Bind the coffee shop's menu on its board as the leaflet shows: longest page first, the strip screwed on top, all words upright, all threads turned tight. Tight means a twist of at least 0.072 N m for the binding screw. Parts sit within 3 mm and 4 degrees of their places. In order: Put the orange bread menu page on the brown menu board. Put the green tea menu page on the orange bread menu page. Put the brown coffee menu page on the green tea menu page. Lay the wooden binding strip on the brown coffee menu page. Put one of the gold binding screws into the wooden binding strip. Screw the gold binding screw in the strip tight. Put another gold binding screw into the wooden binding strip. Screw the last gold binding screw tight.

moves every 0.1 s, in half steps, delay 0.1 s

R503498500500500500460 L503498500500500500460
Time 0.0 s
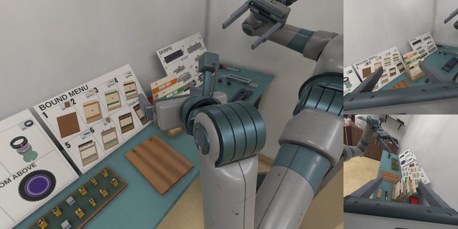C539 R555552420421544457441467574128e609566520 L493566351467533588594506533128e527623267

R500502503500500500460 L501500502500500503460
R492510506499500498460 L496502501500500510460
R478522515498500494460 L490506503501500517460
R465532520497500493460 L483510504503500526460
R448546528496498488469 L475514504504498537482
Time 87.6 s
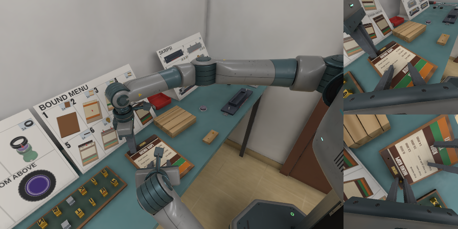C539 R452647374500600500512500401017e527581414 L481647356495564577600500506050e539658268

hold
R503498500
hold
R503498500500508500500
R503498500500546500500
R503498500500590500500
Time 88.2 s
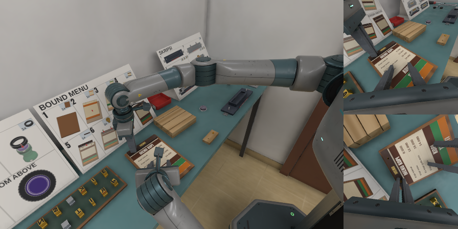C539 R452647374500600500511500401008e527581414 L481647356495564577600500506050e539658268

R503498500500624500500e496512488
R503498500500636500500
R503498500500640500500
R503498500500640500500
R503498500500642500500
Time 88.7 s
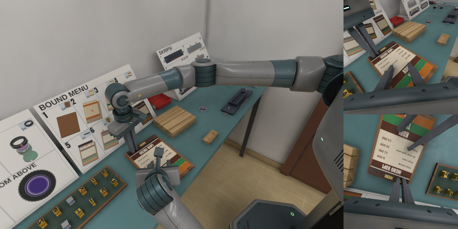C539 R452647374500600500427500432008e527583414 L481647356495564577600500506050e539658268

R503498500500642500500
R503498500500642500500
R503498500500640500500
R503498500500640500500
R503498500500642500500
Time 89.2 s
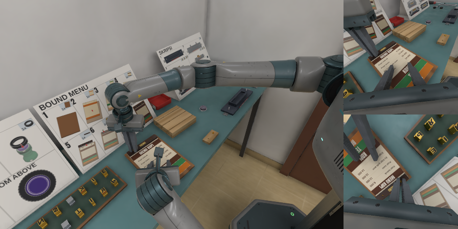C539 R452647374500600500402500519008e527584414 L481647356495564577600500506050e539658268

R503498500500642500500
R503498500500642500500e501516492
R503498500501640502500
R503498500501640502500
R503498500500642500500
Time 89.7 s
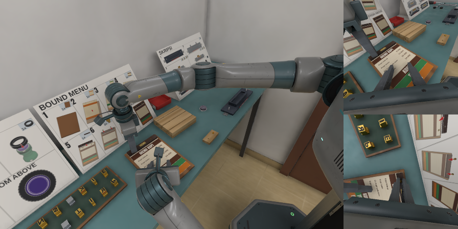C539 R452647374500600500468500595008e527586413 L481647356495564577600500506050e539658268

R503498500500642500500
R503498500500642500500
R503496500500640500500
R503496500500642500500
R503496500500642500500
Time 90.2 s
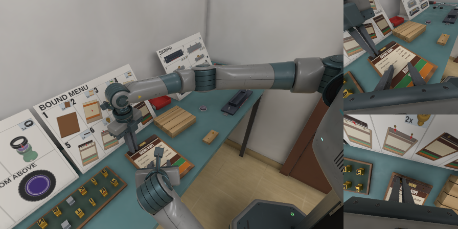C539 R452647374500600500573500568008e527588413 L481647356495564577600500506050e539658268

R503496500500642500500
R502496499500640500500
R502496499500640500500
R502496499500634500500e497514484
R503496500500596500500
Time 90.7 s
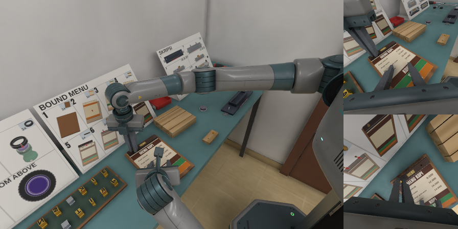C539 R452647374500600500598500481008e527590412 L481647356495564577600500506050e539658268

R503496500500550500510
R503496500500518500500
R503498500500496500500
R503500500500454500500
R503500500500408500500
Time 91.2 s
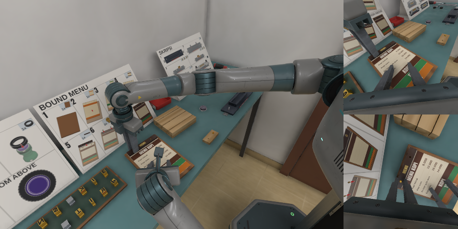C539 R452647374500600500583500445018e527591412 L481647356495564577600500506050e539658268

R503498500500378500500
R503498500500364500500
R502498499500360500500
R503498500500358500500
R503498500500358500500
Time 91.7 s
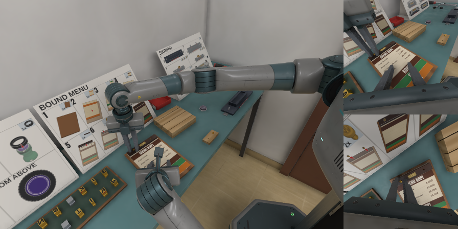C539 R452647374500600500595500532018e527588412 L481647356495564577600500506050e539658268

R503498500500360500500
R502498499500360500500
R503498500500360500500
R503498500500358500500
R503498500500358500500
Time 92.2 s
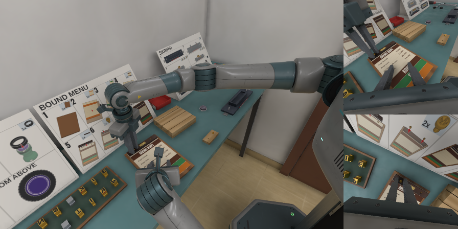C539 R452647374500600501520499598018e527586413 L481647356495564577600500506050e539658268

R503498500498358501500
R503498500500360500500
R503498500500360500500
R502498499500358500500
R502498499500358500500
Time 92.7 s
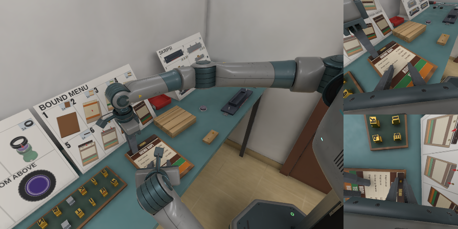C539 R452647374500600500432499574018e527584414 L481647356495564577600500506050e539658268

R503498500500358500500
R503498500502360499500e496500488
R503498500502360499500
R502498499502358499500
R503498500499358498500
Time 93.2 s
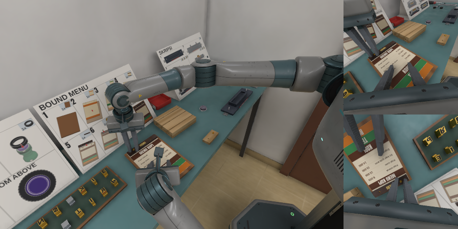C539 R452647374500600500402500478018e527583414 L481647356495564577600500506050e539658268

R503498500500358500500
R503498500500360500500
R503498500500360500500
R503498500500366500500
R503498500500404500500
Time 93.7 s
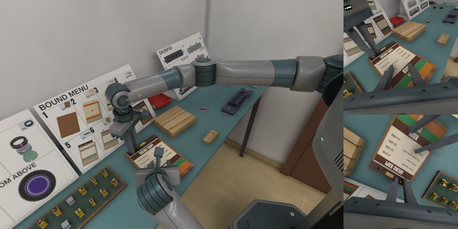C539 R452647374500600500480500402018e527582414 L481647356495564577600500506050e539658268

hold
hold
hold
R502498499
hold
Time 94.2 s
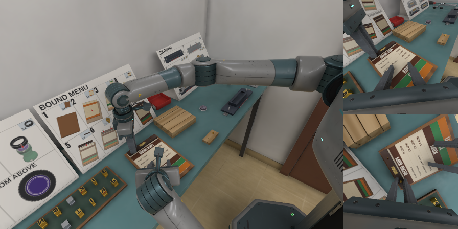C539 R452647374500600500512500401018e527581415 L481647356495564577600500506050e539658268

R502498499500500500482
hold
hold
hold
R503498500500524500500
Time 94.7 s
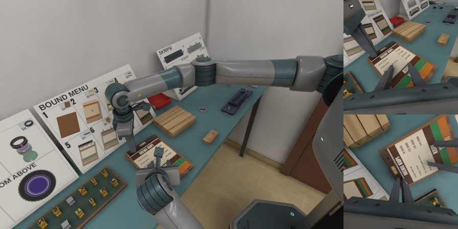C539 R452647374500600500512500401008e527581414 L481647356495564577600500506050e539658268

R503498500500570500500
R503498500500610500500
R503498500500632500500
R503498500500638500500
R503498500500640500500
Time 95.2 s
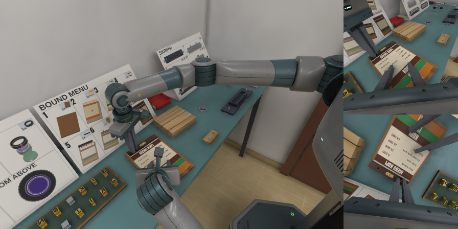C539 R452647374500600500451500413008e527582414 L481647356495564577600500506050e539658268

R503498500500640500500e496512488
R503496500500642500500
R503496500500642500500
R503496500500642500500
R503496500500640500500
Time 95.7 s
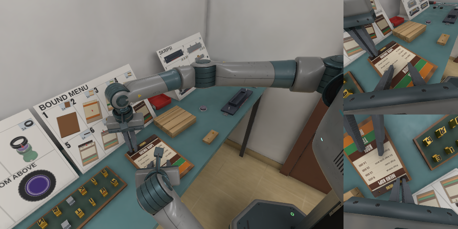C539 R452647374500600500400500499008e527583414 L481647356495564577600500506050e539658268

R503496500500640500500
R503496500500642500500
R503496500500642500500
R503496500500642500500e498516488
R503496500500642500500
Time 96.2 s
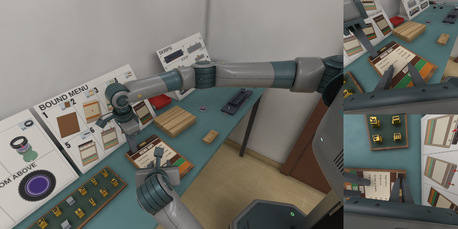C539 R452647374500600500458500591008e527585414 L481647356495564577600500506050e539658268

R503496500500642500500
R502496499500642500500
R503496497500642500500
R504496499500640500500
R504496499500640500500
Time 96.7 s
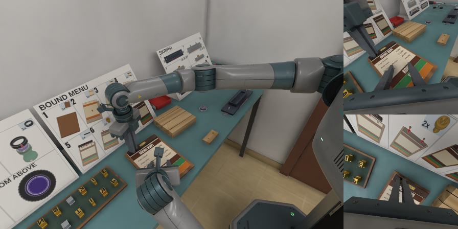C539 R452647374500600500549500587008e527587413 L481647356495564577600500506050e539658268

R503496500500640500500
R503496500500642500500
R503496500500642500500
R502496499500642500500
R502496499500642500500
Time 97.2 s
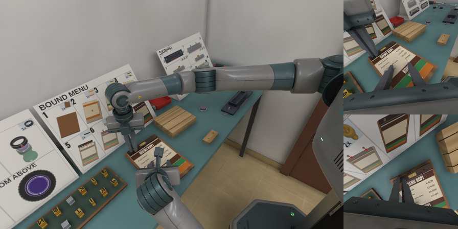C539 R452647374500600500600500502008e527589413 L481647356495564577600500506050e539658268

R503496500500616500500
R503498500500572500500
R503496500500532500510
R503496500500510500509
hold
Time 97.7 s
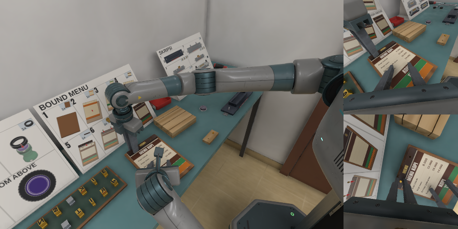C539 R452647374500600500582500442017e527591412 L481647356495564577600500506050e539658268

hold
R502500499500474500500
R502500499500430500500
R503498500500390500500
R503498500500368500500
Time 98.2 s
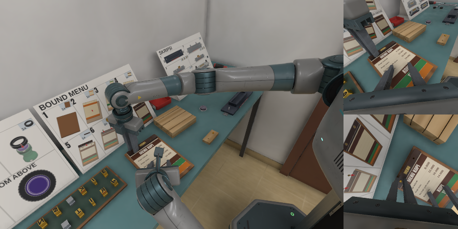C539 R451647374500600500593500462017e527590412 L481647356495564577600500506050e539658268

R504498499500362500500
R503498500500360500500
R503498500500358500500
R503498500500358500500
R503498500500358500500
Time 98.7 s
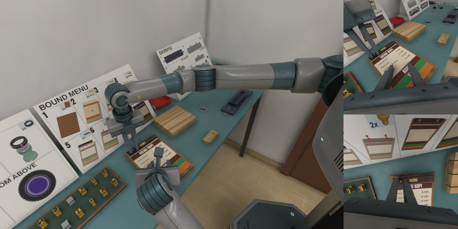C539 R452647374500600500580500560017e527588413 L481647356495564577600500506050e539658268

R503498500500360500500
R503498500500360500500
R503498500498360501500e497502497
R503498500500358500500
R503498500500358500500
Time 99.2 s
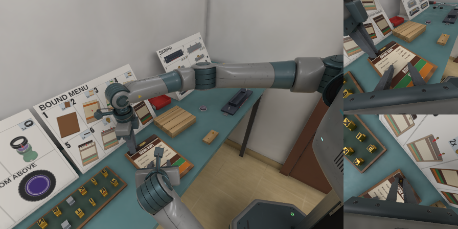C539 R452647374500600500478500598017e527586413 L481647356495564577600500506050e539658268

R502498499500358500500
R502498499500360500500
R501498502500360500500
R503498500500358500500
R503498500500358500500
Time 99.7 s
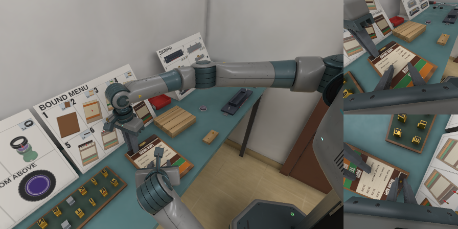C539 R452647374500600500405499530017e527584414 L481647356495564577600500506050e539657268

R503498500500358500500
R503498500502360499500
R503498500502360499500
R502498499502358499500
R503498500500358500500
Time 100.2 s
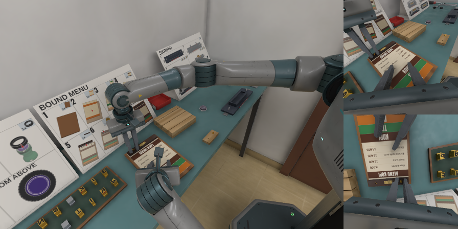C539 R452647374500600500420500440017e527583414 L481647356495564577600500506050e539657268

R503498500500384500500
R503498500500428500500
hold
hold
hold
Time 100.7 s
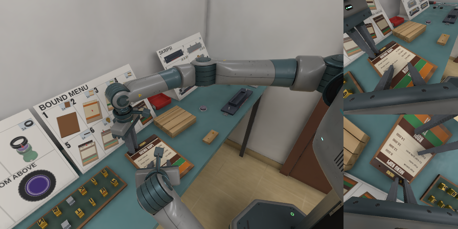C539 R452647374500600500471500404017e527582414 L481647356495564577600500506050e539657268

hold
R503498500500500500483
hold
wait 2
R503498500500508500500
R503498500500548500500
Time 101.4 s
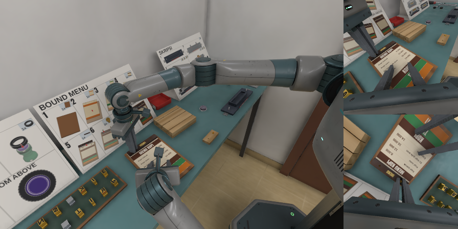C539 R452647374500600500471500404008e527582414 L481647356495564577600500506050e539657268

R503498500500592500500
R503498500500624500500
R503498500500636500500
R503496500500640500500e500516490
R503496500500640500500
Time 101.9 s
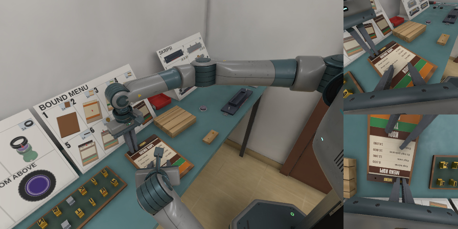C539 R452647374500600500420500440008e527582414 L481647356495564577600500507050e539657268

R503496500500640500500
R503496500500642500500
R503496500500642500500
R503496500500642500500
R503496500500642500500
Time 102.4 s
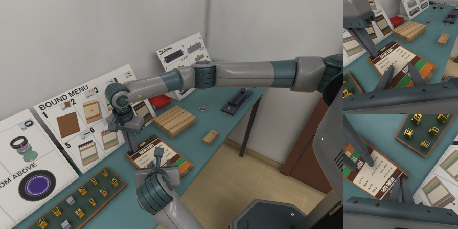C539 R452647374500600500408500539008e527585414 L481647356495564577600500506050e539657268

R503496500500642500500
R504496499500640500500
R504496499500640500500
R503496497500642500500
R502496499500642500500
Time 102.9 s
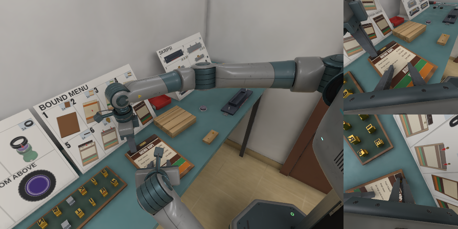C539 R452647374500600500488500599008e527586414 L481647356495564577600500506050e539657268

R502496499500642500500
R503496500500642500500
R503496500500642500500
R504498499500642500500
R503498500501642502500
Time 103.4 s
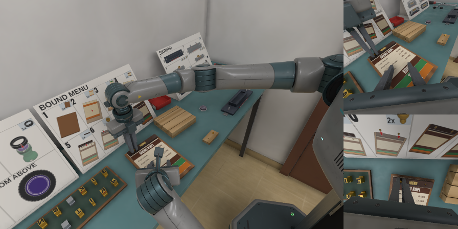C539 R452647374500600500586500551008e527588413 L481647356495564577600500506050e540657268

R503498500501642502500
R502498499500642500500e499516486
R502498499500634500500
R502498499500596500500
hold
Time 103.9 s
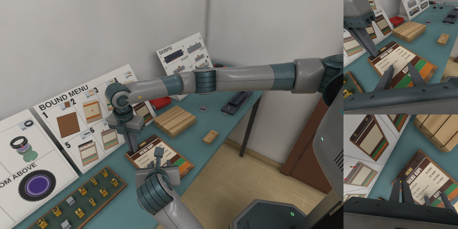C539 R452647374500600500589500454008e527591412 L481647356495564577600500506050e539658268

hold
hold
hold
hold
R503498500500500500510
hold
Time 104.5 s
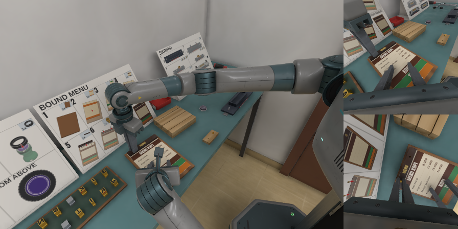C539 R452647374500600500582500443008e527591412 L481647356495564577600500506050e539658268

hold
hold
R503498500500476500500
R503498500500432500500
R503498500500392500500
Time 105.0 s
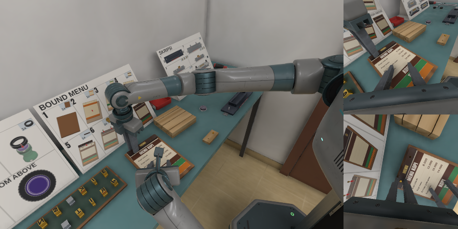C539 R452647374500600500584500445018e527591412 L481647356495564577600500506050e539658268

R502498499500368500500
R502498499500360500500
R503498500500360500500
R501498502500360500500
R503498500500360500500
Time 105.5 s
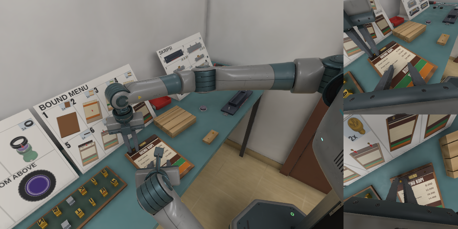C539 R452647374500600501591500542018e527588413 L481647356495564577600500506050e539658268

R501498502500358500500
R503498500500358500500
R503498500500384500500
R503498500500428500500
hold
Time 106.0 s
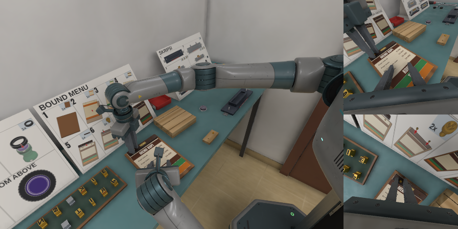C539 R452647374500600501517499599018e527586414 L481647356495564577600500506050e539658268

hold
hold
hold
R503498500500500500482
hold
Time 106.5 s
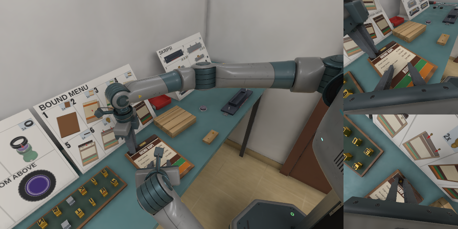C539 R452647374500600500509500600016e527586414 L481647356495564577600500506050e539658268

hold
hold
R503498500500508500500
R503498500500546500500
R502498499500592500500
R502498499500624500500e500514487
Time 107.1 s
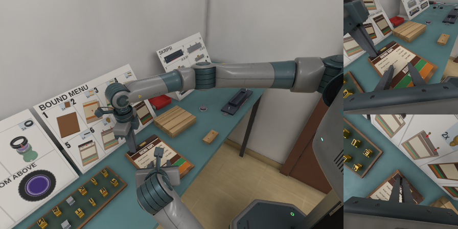C539 R452647374500600500516500599007e527586414 L481647356495564577600500506050e539658268

R502498499500638500500
R503498500498640501500
R503498500498642501500
R503498500500642500500
R503498500500642500500
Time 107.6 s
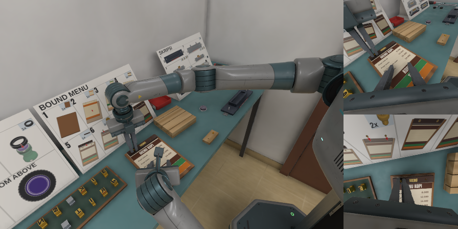C539 R452647374500600500595500533008e528589413 L481647356495564577600500506050e539658268

R502498499500642500500
R502498499500634500500
R502498499500594500500
R502498499500550500500
hold
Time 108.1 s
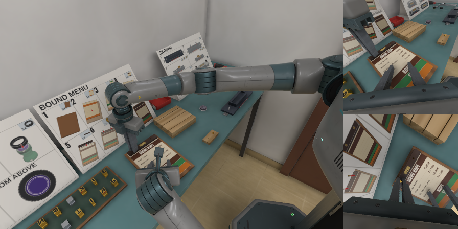C539 R452647374500600500584500446008e527590412 L481647356495564577600500506050e539658268

hold
hold
hold
R503498500500500500512
hold
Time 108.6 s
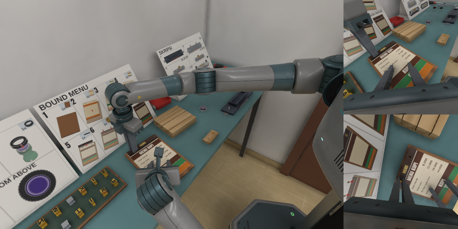C539 R452647374500600500582500443010e527590412 L481647356495564577600500506050e539658268

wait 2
R503494500
R503484500
R503472500501496502500
R504458505503488503500
R508454509507472505500
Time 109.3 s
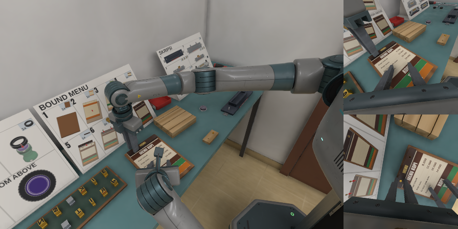C539 R452644374500600500583500444020e527588412 L481647356495564577600500506050e539658268

R513458516510452510500
R520466522514430512500e514496543
R530478527518412513500e523500564
R541486532520400515500e528506577
R552492530521394514500
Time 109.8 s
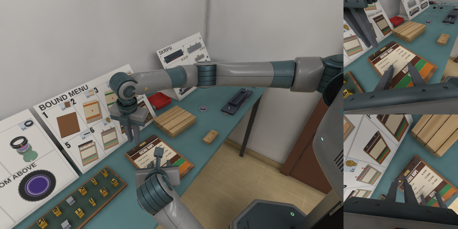C539 R454637378491599507597510478020e530586420 L481647356495564577600500506050e539657268

R565494530520392512500
R575498527519392508500
R587500525517392505500
R598502524516392500500
R608504523514392499500
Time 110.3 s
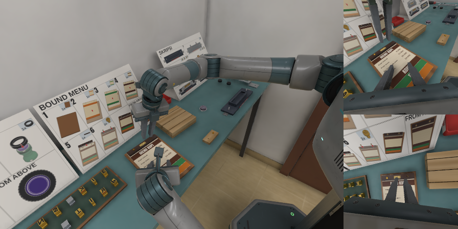C539 R470636384475596508576515563020e542587445 L481647356495564577600500506050e539658268

R616504523515392496500
R623508522514392492500
R630508522516392487500
R634510521515392483500
R637508521516392482500
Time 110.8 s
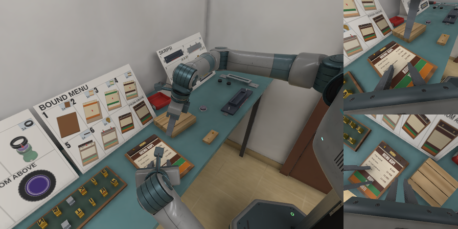C539 R492638389475597499516505599020e554587459 L481647356495564577600500506050e539658268

R639508520515392480500e553488547
R640506521515392480500e551482544
R636506519515396480500
R629508517515400480500
R611512514512414483500
